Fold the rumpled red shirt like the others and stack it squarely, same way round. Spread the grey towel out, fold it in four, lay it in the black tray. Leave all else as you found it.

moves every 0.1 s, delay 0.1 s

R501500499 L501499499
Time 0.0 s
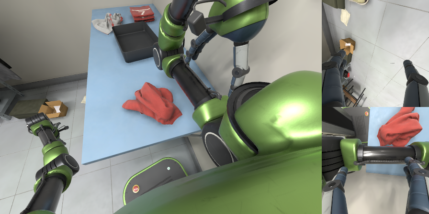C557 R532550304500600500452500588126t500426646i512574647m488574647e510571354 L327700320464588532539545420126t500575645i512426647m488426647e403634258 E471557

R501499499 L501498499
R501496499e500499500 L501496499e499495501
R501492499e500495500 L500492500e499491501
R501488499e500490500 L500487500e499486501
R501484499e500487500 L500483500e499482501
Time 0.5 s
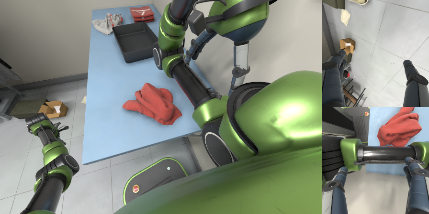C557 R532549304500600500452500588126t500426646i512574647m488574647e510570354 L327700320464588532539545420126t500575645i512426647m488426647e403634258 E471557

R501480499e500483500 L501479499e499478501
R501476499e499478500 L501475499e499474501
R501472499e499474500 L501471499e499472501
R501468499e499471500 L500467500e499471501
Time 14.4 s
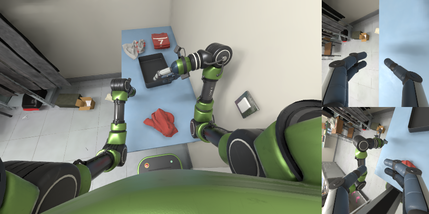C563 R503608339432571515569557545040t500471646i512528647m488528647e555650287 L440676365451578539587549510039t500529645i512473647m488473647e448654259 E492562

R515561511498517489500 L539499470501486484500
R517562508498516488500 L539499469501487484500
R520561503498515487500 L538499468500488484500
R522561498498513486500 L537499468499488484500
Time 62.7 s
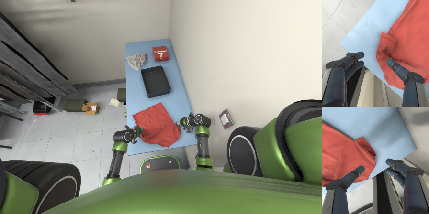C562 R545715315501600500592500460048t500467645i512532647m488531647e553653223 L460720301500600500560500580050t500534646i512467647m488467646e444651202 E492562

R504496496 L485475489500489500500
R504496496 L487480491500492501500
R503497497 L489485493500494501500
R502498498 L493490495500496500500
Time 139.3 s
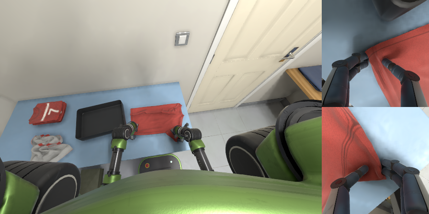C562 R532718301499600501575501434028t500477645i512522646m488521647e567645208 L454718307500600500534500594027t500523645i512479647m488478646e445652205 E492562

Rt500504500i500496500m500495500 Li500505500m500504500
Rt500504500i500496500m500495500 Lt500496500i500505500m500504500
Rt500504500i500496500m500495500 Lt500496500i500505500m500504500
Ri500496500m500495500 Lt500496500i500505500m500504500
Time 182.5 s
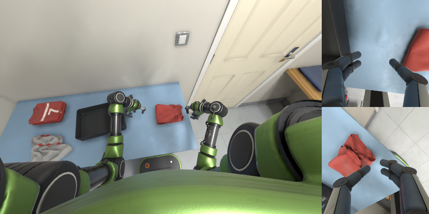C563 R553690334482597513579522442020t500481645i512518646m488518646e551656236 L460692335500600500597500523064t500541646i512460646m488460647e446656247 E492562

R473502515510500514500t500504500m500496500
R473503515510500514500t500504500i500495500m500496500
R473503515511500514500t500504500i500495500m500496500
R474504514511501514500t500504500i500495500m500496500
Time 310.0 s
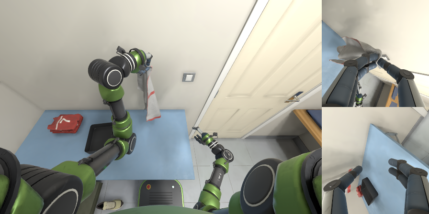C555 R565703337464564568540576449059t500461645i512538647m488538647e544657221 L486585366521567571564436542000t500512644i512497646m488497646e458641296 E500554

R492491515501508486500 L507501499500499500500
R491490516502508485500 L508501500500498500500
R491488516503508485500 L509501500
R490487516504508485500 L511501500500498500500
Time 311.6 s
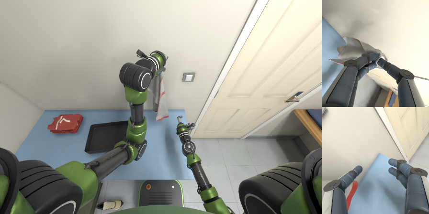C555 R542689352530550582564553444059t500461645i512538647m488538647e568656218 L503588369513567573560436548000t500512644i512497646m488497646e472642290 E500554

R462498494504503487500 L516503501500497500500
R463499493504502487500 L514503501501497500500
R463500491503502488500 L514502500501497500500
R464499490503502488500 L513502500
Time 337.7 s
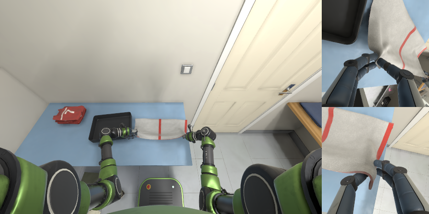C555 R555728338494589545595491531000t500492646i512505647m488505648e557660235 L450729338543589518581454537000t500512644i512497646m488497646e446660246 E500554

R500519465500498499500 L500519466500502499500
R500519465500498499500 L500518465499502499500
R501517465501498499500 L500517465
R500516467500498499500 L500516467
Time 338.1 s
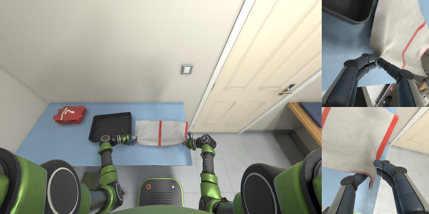C555 R555735327493589545594491533000t500492646i512505647m488505648e554659227 L450735327544588517581453535000t500512644i512497646m488497646e448660241 E500554

R500513469500498499500 L500514470500501500500
R500511474 L500511474
R500509478500499499500 L500508478500502500500
R500507483 L500506483
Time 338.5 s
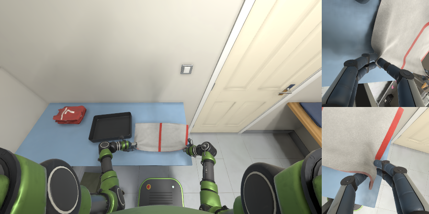C554 R555739318493589545593490535000t500492646i512505647m488505648e552657222 L450739318544588516581453534000t500512644i512497646m488497646e451660237 E500554

R500504487 L500504487
R500502492 L500503492
hold
hold
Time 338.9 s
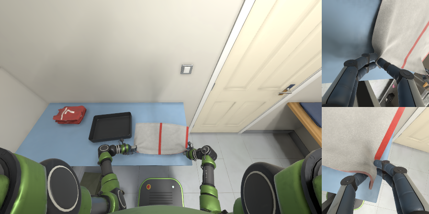C554 R555741314494589545593489535000t500492646i512505647m488505648e551657219 L450741314544588516582453533000t500512644i512497646m488497646e452660235 E500554

hold
hold
hold
hold
R501500499 L500499500
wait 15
Rt500531480i500476486m500473485 L500500499t500474485i500520488m500521488
R501500499t500520488i500487492m500485491 L499501499t500484492i500509494m500510494
R501501499t500496497i500509498m500508497 Lt500504499i500488500m500489500
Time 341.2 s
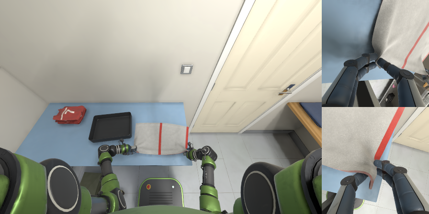C554 R556741314494589545593489535000t500492646i512505647m488505648e551657219 L450741314544588516582453533000t500512644i512497645m488497646e452660235 E500554

R502501498t500479500i500522500m500520499 L498501500t500518502i500474501m500475501
R501501498t500475501i500526501m500525500 L497501500t500522502i500473501m500474501
R501501498i500520501m500521501 L497501500i500481501
R501502498t500492500i500509500m500510500 L497501499t500507500i500492500m500492500
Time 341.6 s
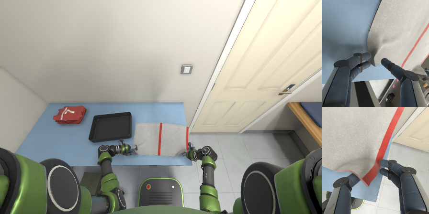C554 R556741314494589545593489535037t500472646i512526647m488525647e550657219 L449742314544588516582453533039t500529645i512473647m488474647e451660236 E500554

L497501499t500501500i500498500
R502501499 L497501499
L498501499
R501500499
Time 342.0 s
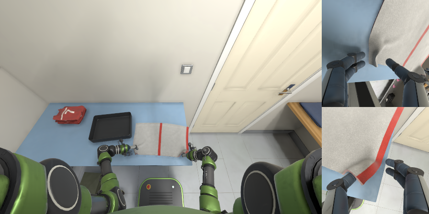C554 R556742314494589545593489535047t500468646i512531647m488531647e550657220 L448742314544588516582453533046t500532645i512469647m488469647e451660237 E500554

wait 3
R500500499
hold
hold
R499500495498500500500 L499498499
R498499491496501500500 L498495499
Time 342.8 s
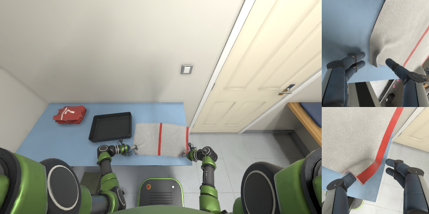C554 R556742313494589545593489535047t500468645i512531647m488531647e550657220 L448742314544588516582453533046t500532645i512469647m488469647e451660237 E500554

R497499486493503501500 L497492499
R497498482490505501500 L496488499
R496497479487506502500 L496484499
R496495478484507502500 L496479500
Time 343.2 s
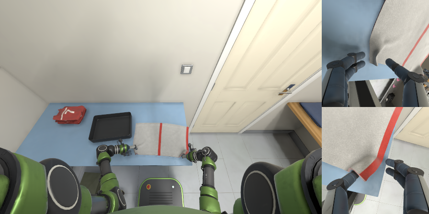C554 R556742310494592539594492533047t500468645i512531647m488531647e550656218 L447740314544588516582453533046t500532645i512469647m488469647e451660236 E500554

R496490481484509503500 L497476500
R498483485485511504500 L498474499
R499472489487512504500 L499473499
R500463492489513504500 L500473499500499500500
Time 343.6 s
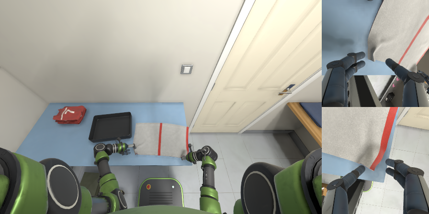C554 R555739303494597522597500523047t500468645i512531647m488531647e550656217 L446732314544588516582453533046t500532645i512469647m488469647e453659234 E500554

R500461496492514503500 L501475500499497501500
R500463500494516503500 L501477502498495502500
R499469509496518502500 L502479506497492503500
R499473517497519502500 L501480512496490504500
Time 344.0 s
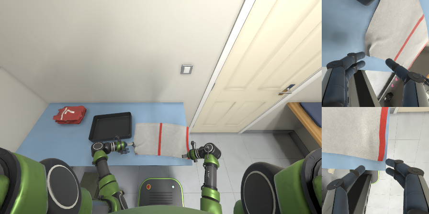C554 R555728302494599514599505509047t500468645i512531647m488531647e549656215 L446725314543589516581454536046t500532645i512469647m488469647e455659231 E500554

R498478527498520501500 L502483518495489505500
R499480534499520501500 L502485524495488506500
R499484540500520501500 L503487528495487506500
R498487542500520501500 L503489531495487506500
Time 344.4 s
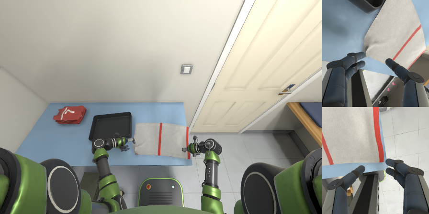C554 R554719310496599512599506485047t500468645i512531647m488531647e552657219 L446719321535592515578462549046t500532645i512469647m488469647e454659230 E500554

R498491543500520501500 L503492532495486506500
R499495541499520501500 L503495534495486506500
R499498541498520502500 L504498535495485506500
R500500542498520503500 L504500537495484507500
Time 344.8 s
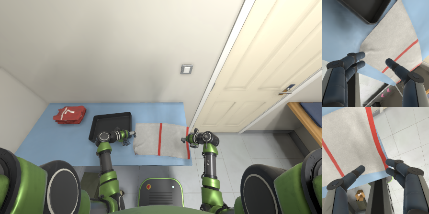C554 R554717322497599512594507465047t500468645i512531647m488531647e555658225 L447717330527595514573470561046t500532645i512469647m488469647e452659232 E500554

R500502544497520503500 L504502541494483507500
R501504545497520503500 L505503543494483507500
R501505545497519502500 L505505545494484507500
R501507545497518502500 L505507546494484507500
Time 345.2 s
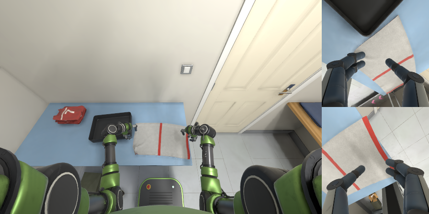C554 R553718336496600509583508445047t500468645i512531647m488531647e557660237 L448718343518598511563480575046t500532645i512469647m488469647e448660240 E500554

R501508543498518502500 L505508546495485507500
R502510542498517502500 L505509545495486507500
R502511541498516502500 L505510545495486506500
R502512540498515502500 L504511544495487506500
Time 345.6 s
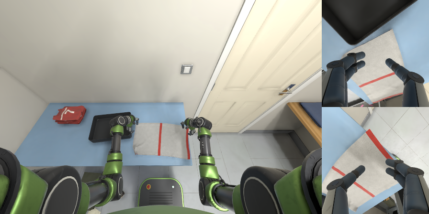C555 R554721352496600506569507428047t500468645i512531647m488531647e559659252 L449721359508600506549491587046t500532645i512469647m488469647e446658257 E500554

R502512536498513502500 L504511540496488505500
R502511530499511501500 L504511534497491505500
R501509523499509501500 L503508526498493504500
R501507516500507500500 L502506519499495503500
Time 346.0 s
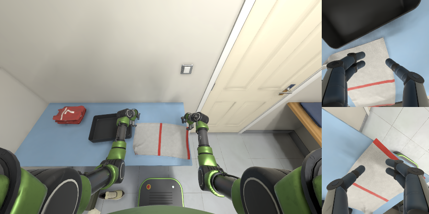C555 R554725364494600504557506418047t500468645i512531647m488531647e560657262 L450725372502600501537498593046t500532645i512469647m488469647e446655270 E500554

R500504509500504500500
L500501504
hold
R500499499
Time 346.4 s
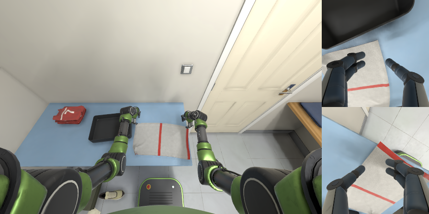C555 R554727367494600503553506416047t500468645i512531647m488531647e560657265 L451726376500600500534500594046t500532645i512469647m488469647e447654274 E500554

hold
hold
L501499495500502500500t500492500i500508500m500509500
L503499490500504500500t500489500i500512500m500512500
L505500482500508500500t500489500i500512500m500511500
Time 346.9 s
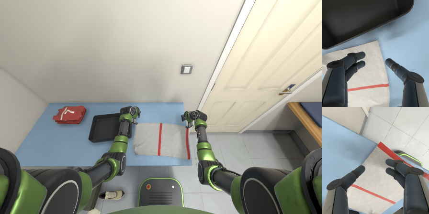C555 R554727367494600504553506416047t500468645i512531647m488531647e560657265 L451726376500600501534500594043t500530645i512470647m488471647e447654274 E500554

L506500475500512500500t500493498i500506498m500506498
L508500468500516500500t500498500i500503500m500503500
L509500462500519499500t500494499i500505499m500506499
L510501459499520499500t500485494i500512496m500512496
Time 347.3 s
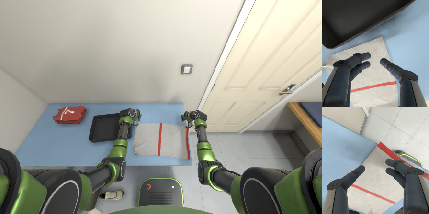C555 R554727367494600504553506416047t500468645i512531647m488531647e560657265 L453727368499600501547500588021t500520645i512481646m488482646e447657265 E500554

L510501458499521499500t500498500i500501500m500502500
L510502457499521500500t500505503i500496502m500495502
L510502457500522500500
L511503457500522500500m500496501
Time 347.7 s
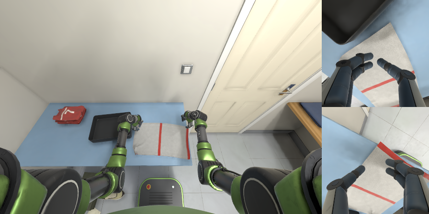C555 R554727367494600504553506416047t500468645i512531647m488531647e560657265 L456727355500600500566500575015t500516645i512484646m488485646e447659254 E500554

L511503457500522499500t500502500
L510503458500521499500
L509504457499521500500
L509507456499520500500
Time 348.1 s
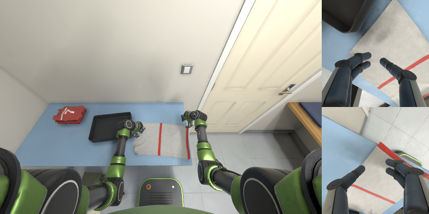C555 R554727367494600504553506416047t500468645i512531647m488531647e560657266 L460728341500600501582500557020t500519645i512482647m488482647e447660244 E500554

L510512455499518500500
L510518456500517500500
L510522458500515500500
L508523463500513499500
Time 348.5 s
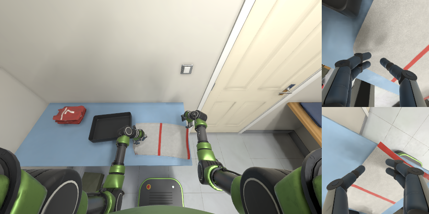C555 R554727368494600504553506416047t500468645i512531647m488531647e560657266 L462732329500600500591500541020t500519645i512482647m488482647e448660236 E500554

L507522469500511499500
L505518476499508499500
L504514482500506500500
L502508488
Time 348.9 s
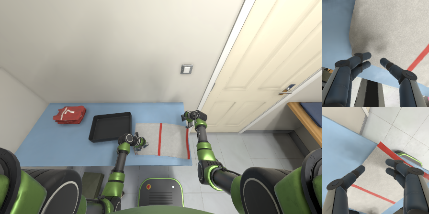C555 R554727368494600504553506416047t500468645i512531647m488531647e560657266 L465739318500600500596500527020t500519645i512482647m488482647e447659230 E500554

L501504493500502500500
hold
hold
hold
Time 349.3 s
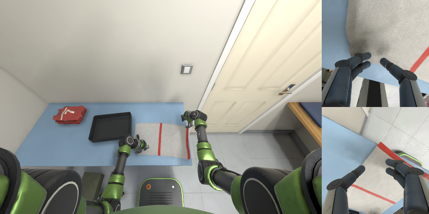C555 R554727368494600504553506416047t500468645i512531647m488531647e560657266 L466741315500600500597500525020t500519645i512482647m488482647e447659229 E500554

L496498500500499500500t500504500i500496500m500496500
L492497500500497500500t500505500i500495500m500495500
L487495501500494500500
L483495501500492500500
L481495501500489501500
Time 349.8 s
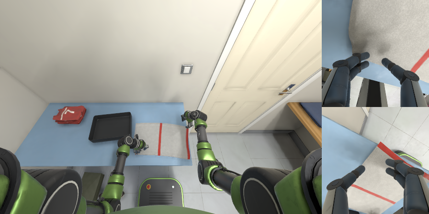C555 R554727368494600504553506416047t500468645i512531647m488531647e560657266 L463740316501600500596500528029t500524645i512478647m488478647e448659228 E500554

L480496500500487501500
L483499500500486501500
L487503500501487500500
L492510500501491500500
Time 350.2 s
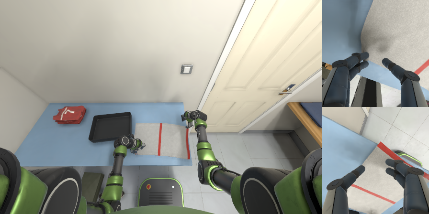C555 R554727368494600504553506416047t500468645i512531647m488531647e560657266 L457739316500600499591500541030t500524645i512477647m488477647e449659226 E500554

L497515499
L499516499500498501500
L500513499
L500508500
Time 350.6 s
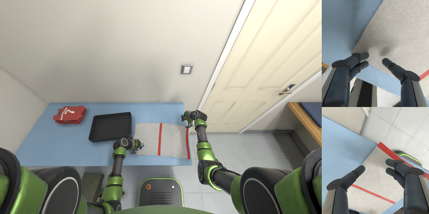C555 R554727368494600504553506416047t500468645i512531647m488531647e560657266 L456744316500600500588500547030t500524645i512477647m488477647e449659227 E500554

L500504499
hold
hold
hold
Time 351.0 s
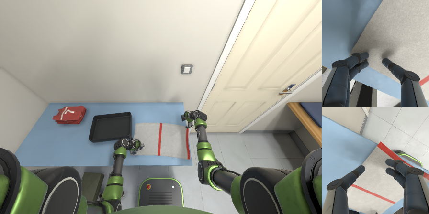C555 R554727368494600504553506416047t500468645i512531647m488531647e560657266 L456745316499600500588501547030t500524645i512477647m488477647e449659228 E500554

hold
L500500499
hold
L500501499
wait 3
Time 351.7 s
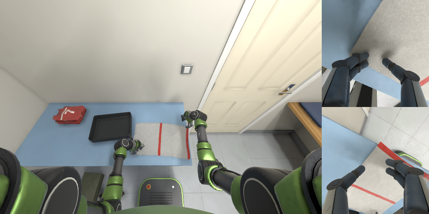C555 R554727368494600504553506416047t500468645i512531647m488531647e560657266 L456746316499600500588501547030t500524645i512477647m488477647e449659228 E500554

hold
L500500499
L500501499
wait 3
Lt500504500i500496500m500496500
L499500499t500512500i500487500m500487500
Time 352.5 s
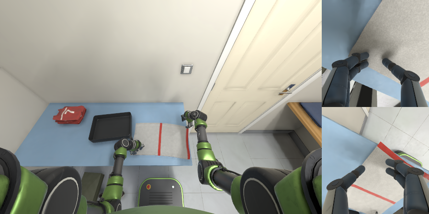C555 R554727368494600504553506416047t500468645i512531647m488531647e560657266 L456746316499600500588501547031t500525645i512477647m488477647e449659228 E500554

L497500498t500515500i500484500m500484500
L496500498m500488500
L496500497
L496500497
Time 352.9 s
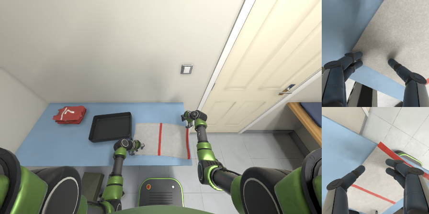C555 R554727368494600504553506416047t500468645i512531647m488531647e560657266 L455746316500600500588500547060t500539645i512462647m488462647e449659228 E500554

L496501497
L496501497
L497501497
L497500497
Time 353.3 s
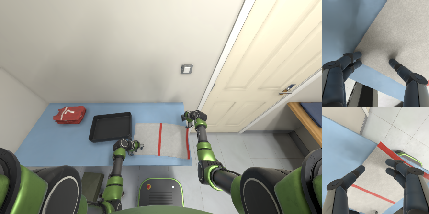C555 R554727368494600504553506416047t500468645i512531647m488531647e560657266 L454747315500600500588500547061t500540645i512461647m488461647e450659227 E500554

L497500497
L496500497
L496501497
hold
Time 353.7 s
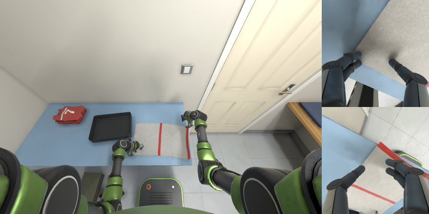C555 R554727368494600504553506416047t500468645i512531647m488531647e560657266 L452747315500600500588500547061t500540645i512461647m488461647e450659227 E500554

hold
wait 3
L500495499t500495500i500505500m500505500
L500489499
L500480499t500495500i500505500m500505500
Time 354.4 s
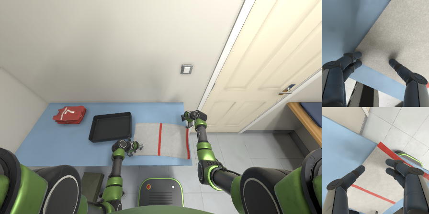C555 R554727368494600504553506416047t500468645i512531647m488531647e560657266 L452746314499600500588501547057t500538645i512463647m488463647e450659226 E500554

L500473500500499500500t500494499i500504499m500504499
L500467503500495500500t500483496i500513497m500513497
L500465508500490500500t500495499i500504499m500504499
L500466518500486499500t500504501i500498501m500498501
